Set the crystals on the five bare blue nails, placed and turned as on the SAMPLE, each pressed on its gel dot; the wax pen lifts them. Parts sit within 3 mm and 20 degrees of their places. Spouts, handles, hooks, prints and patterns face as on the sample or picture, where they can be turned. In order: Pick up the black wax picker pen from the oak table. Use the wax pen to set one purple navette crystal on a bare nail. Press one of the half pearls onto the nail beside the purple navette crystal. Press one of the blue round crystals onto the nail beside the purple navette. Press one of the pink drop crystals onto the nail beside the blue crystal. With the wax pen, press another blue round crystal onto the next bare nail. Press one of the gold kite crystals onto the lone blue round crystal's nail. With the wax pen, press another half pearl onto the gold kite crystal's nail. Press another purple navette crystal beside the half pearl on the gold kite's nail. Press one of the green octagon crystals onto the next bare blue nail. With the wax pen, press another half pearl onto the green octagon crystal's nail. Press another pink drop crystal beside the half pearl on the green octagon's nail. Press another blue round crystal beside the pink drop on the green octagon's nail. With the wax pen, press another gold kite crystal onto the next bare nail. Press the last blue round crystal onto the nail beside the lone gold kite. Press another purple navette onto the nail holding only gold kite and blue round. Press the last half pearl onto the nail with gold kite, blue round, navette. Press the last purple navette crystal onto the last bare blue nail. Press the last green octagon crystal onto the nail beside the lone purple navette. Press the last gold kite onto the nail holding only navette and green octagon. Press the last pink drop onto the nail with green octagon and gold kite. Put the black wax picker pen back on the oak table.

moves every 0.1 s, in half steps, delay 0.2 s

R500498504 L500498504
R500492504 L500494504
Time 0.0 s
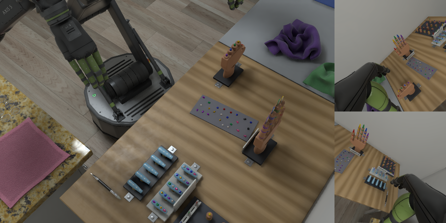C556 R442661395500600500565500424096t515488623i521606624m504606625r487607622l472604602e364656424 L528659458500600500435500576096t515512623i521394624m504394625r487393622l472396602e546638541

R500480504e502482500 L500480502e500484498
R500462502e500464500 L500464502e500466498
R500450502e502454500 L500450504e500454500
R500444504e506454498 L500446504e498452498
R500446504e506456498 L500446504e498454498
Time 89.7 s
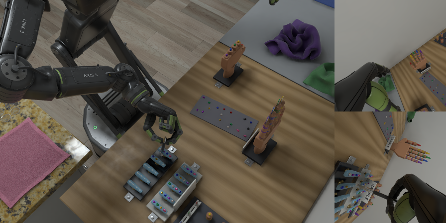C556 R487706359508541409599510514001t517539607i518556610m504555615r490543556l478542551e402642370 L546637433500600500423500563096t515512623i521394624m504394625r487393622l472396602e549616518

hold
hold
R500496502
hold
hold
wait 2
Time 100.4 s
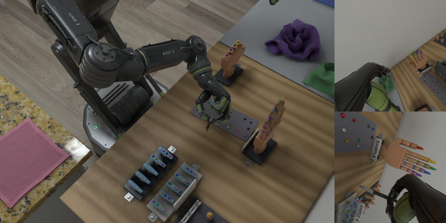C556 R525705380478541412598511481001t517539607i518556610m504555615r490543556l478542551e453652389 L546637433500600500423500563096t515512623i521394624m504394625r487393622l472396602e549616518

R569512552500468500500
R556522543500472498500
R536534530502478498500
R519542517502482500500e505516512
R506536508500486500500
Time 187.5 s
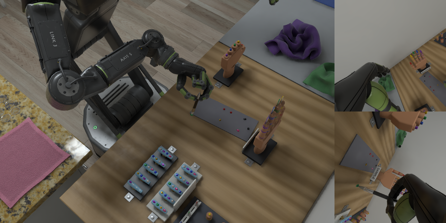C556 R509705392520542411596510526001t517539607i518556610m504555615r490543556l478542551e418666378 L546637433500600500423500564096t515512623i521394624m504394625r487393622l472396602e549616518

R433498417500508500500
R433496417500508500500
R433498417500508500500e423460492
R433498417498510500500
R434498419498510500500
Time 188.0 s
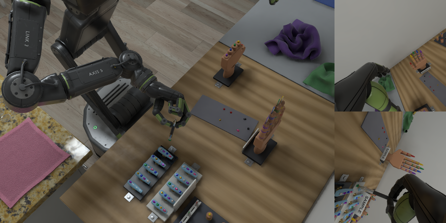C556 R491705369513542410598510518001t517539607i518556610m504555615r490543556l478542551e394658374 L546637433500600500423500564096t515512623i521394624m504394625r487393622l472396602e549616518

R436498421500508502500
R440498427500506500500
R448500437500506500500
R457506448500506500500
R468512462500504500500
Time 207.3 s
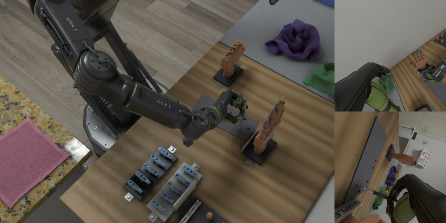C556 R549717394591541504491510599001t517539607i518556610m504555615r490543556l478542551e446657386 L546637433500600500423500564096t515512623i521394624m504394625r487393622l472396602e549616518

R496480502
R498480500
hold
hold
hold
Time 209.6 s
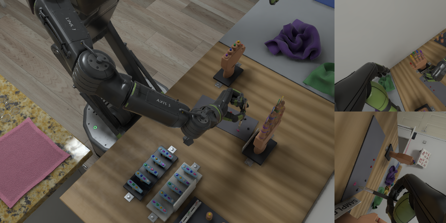C556 R550715394591541504491510599001t517539607i518556610m504555615r490543556l478542551e445656385 L546637433500600500423500563096t515512623i521394624m504394625r487393622l472396602e549616518

hold
hold
R496502502
R496506502
R496510502
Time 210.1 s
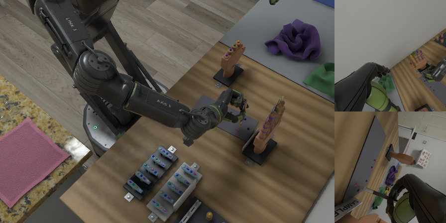C556 R550716394591541504491510599001t517539607i518556610m504555615r490543556l478542551e445657386 L546637433500600500423500564096t515512623i521394624m504394625r487393622l472396602e549616518

R498508502
R498492502
R496480502
R498480502
R498490502
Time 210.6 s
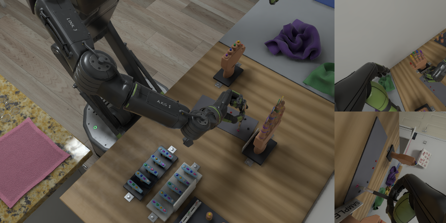C556 R549716394591541504491510599001t517539607i518556610m504555615r490543556l478542551e446657386 L546637433500600500423500563096t515512623i521394624m504394625r487393622l472396602e549616518

hold
hold
R498500502
R498504500
hold
R498498502
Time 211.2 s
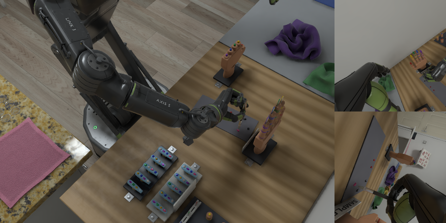C556 R549715395591541504491510599001t517539607i518556610m504555615r490543556l478542551e445656385 L546637433500600500423500564096t515512623i521394624m504394625r487393622l472396602e549616518

hold
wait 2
R498502500
R496506500
R496508502
R498506502
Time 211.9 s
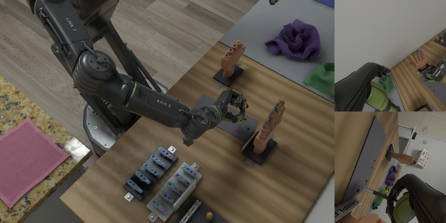C556 R549716394591541504491510599001t517539607i518556610m504555615r490543556l478542551e445657386 L546637433500600500423500564096t515512623i521394624m504394625r487393622l472396602e549616518

R498492504
R496480502
R498480500
hold
R498496502
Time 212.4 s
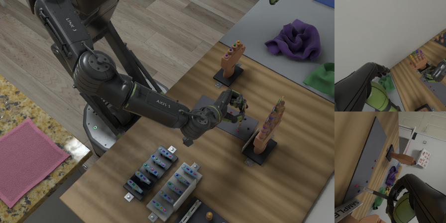C556 R549715394591541504491510599001t517539607i518556610m504555615r490543556l478542551e445656385 L546637433500600500423500563096t515512623i521394624m504394625r487393622l472396602e549616518

hold
hold
R498500502
R498504502
hold
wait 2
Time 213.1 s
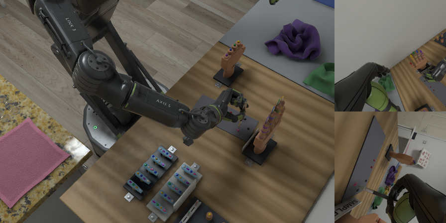C556 R549716394591541504491510599001t517539607i518556610m504555615r490543556l478542551e445656385 L546637433500600500423500564096t515512623i521394624m504394625r487393622l472396602e549616518

R496502502
R496506502
R498510502
R498510502
R498494502
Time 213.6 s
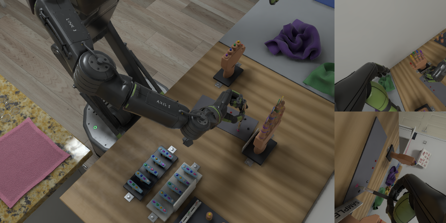C556 R549717394591541504491510599001t517539607i518556610m504555615r490543556l478542551e445657386 L546637433500600500423500564096t515512623i521394624m504394625r487393622l472396602e549616518

R496480500
R498478500
hold
hold
hold
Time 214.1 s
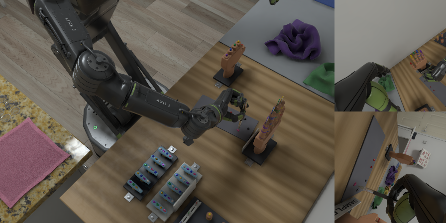C556 R550715394591541504491510599001t517539607i518556610m504555615r490543556l478542551e445656385 L546637433500600500423500564096t515512623i521394624m504394625r487393622l472396602e549616518

R496502502
R496506502
R498508502
R498506502
R498504502
R498502504
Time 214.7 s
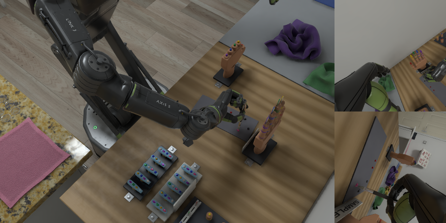C556 R549717394591541504491510599001t517539607i518556610m504555615r490543556l478542551e445657386 L546637433500600500423500564096t515512623i521394624m504394625r487393622l472396602e549616518

hold
R498500502
hold
hold
R496494500
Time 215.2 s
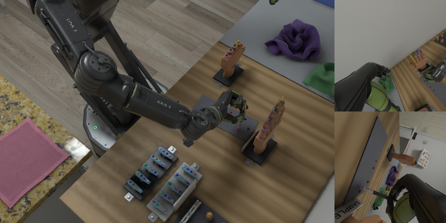C556 R550717395591541504491510599001t517539607i518556610m504555615r490543556l478542551e446658386 L546637433500600500423500564096t515512623i521394624m504394625r487393622l472396602e549616518

R496488500
R498484502
R498484502
hold
hold
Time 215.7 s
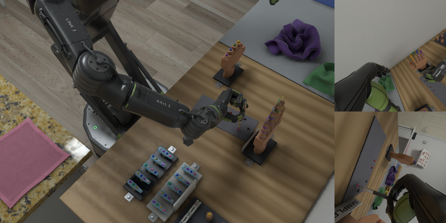C556 R549715395591541504491510599001t517539607i518556610m504555615r490543556l478542551e445656385 L546637433500600500423500563096t515512623i521394624m504394625r487393622l472396602e549616518

R498496502
hold
R498492502500502500500
R496476498500506500500
R490458495500512500500
R484456493500522500500
R479464489500532500500
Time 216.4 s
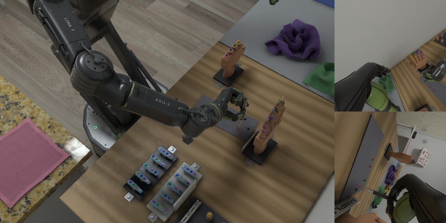C556 R549712394591541501494510599001t517539607i518556610m504555615r490543556l478542551e441653382 L546637433500600500423500564096t515512623i521394624m504394625r487393622l472396602e549616518

R475474485500536500500
R471480482500538500500
R471486480500538498500
R471492478500538498500
R469496478500536500500
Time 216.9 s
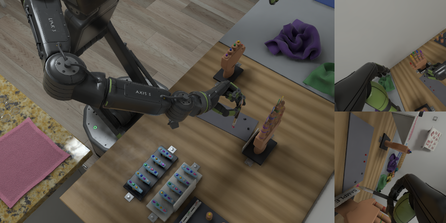C556 R543705389587542473525510596001t517539607i518556610m504555615r490543556l478542551e427648374 L546637433500600500423500563096t515512623i521394624m504394625r487393622l472396602e549616518

R469496476500538500500
R469498478498538500500
R469498478498538500500
R469498478500536500500
R467498476500538500500
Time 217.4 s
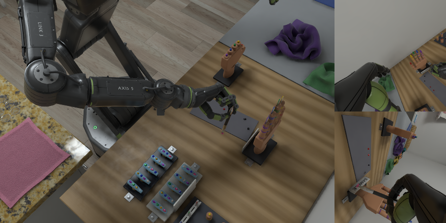C556 R535704382574541447554510584001t517539607i518556610m504555615r490543556l478542551e419650373 L546637433500600500423500564096t515512623i521394624m504394625r487393622l472396602e549616518

R469498476500538500500
R469498476498538500500
R469498478498538500500
R469498478500538500500
R469496476500536498500
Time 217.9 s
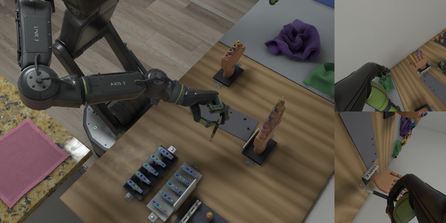C556 R525704373549541423581510557001t517539607i518556610m504555615r490543556l478542551e414657374 L546637433500600500423500563096t515512623i521394624m504394625r487393622l472396602e549616518

R467498476498536500500
R467498476498538500500
R467498476500538500500
R469496476500538500500
R469498476500538500500
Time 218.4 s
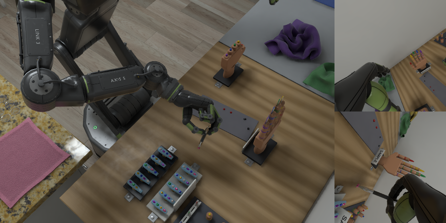C556 R516705366523541412595510529001t517539607i518556610m504555615r490543556l478542551e414660375 L546637433500600500423500563096t515512623i521394624m504394625r487393622l472396602e549616518

R467498476498538500500
R467498474498538500500
R467498476500538500500
R465498476500538500500e522504507
R465498476500536500500
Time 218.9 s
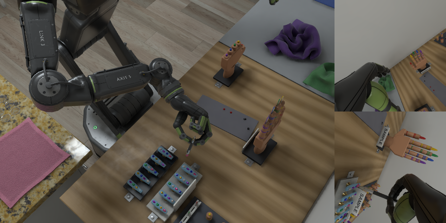C556 R505704358488541410599510491001t517539607i518556610m504555615r490543556l478542551e418664377 L546637433500600500423500564096t515512623i521394624m504394625r487393622l472396602e549616518

R465496474500536500500
R465498474500538502500
R465498474498538502500
R465498474498538500500
R465498476500538500500
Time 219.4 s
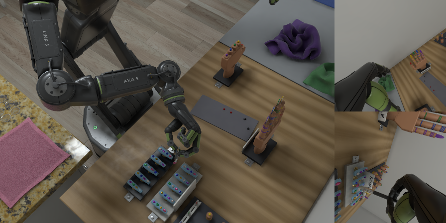C556 R496705352460542418591510461001t517539607i518556610m504555615r490543556l478542551e421665378 L546637433500600500423500564096t515512623i521394624m504394625r487393622l472396602e549616518

R463498476500536500500
R463496474500536500500
R463496474500538500500
R463498476500538500500
R463498476498536500500e520496505
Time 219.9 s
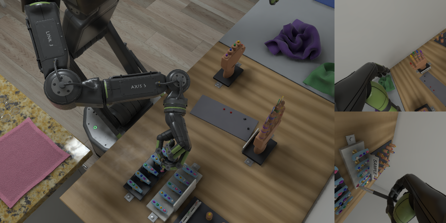C556 R485705345434542437572510432001t517539607i518556610m504555615r490543556l478542551e425667380 L546637433500600500423500563096t515512623i521394624m504394625r487393622l472396602e549616518

R463498476498536500500
R463500474500536500500
R463502474500536500500
R465504480500534500500
R469506484500530500500
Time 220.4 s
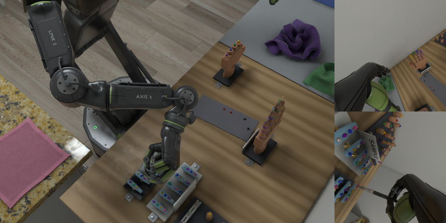C556 R473705338415541467541511409001t517539607i518556610m504555615r490543556l478542551e430666382 L546637433500600500423500563096t515512623i521394624m504394625r487393622l472396602e549616518

R477510487498524500500
R483510491498520500500
R488510497500514500500
R494508500500510500500
hold
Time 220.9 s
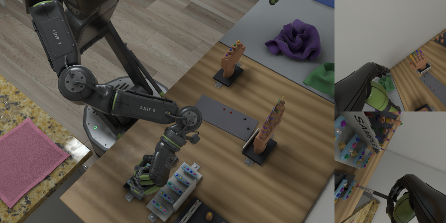C556 R467708334410541488517510402001t517539607i518556610m504555615r490543556l478542551e435667384 L546637433500600500423500563096t515512623i521394624m504394625r487393622l472396602e549616518

hold
hold
hold
R498502500
R498506498
R498506500
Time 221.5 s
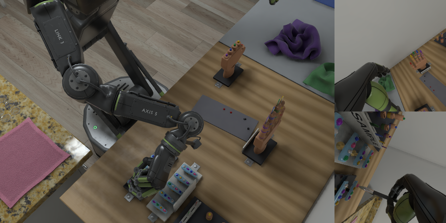C556 R467709334409541491514510402001t517539607i518556610m504555615r490543556l478542551e436667385 L546637433500600500423500564096t515512623i521394624m504394625r487393622l472396602e549616518

R498506502
hold
hold
hold
hold
